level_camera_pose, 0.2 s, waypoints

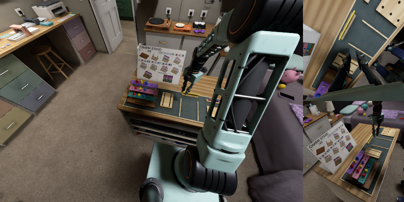R 247 570 477, 0 100 0, 55 0 -83, 22. Base. Camera 731, 0 83 56, 100 0 0
R562643369500600500555500417022 B500500500

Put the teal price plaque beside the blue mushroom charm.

R575644369500600501542500409022
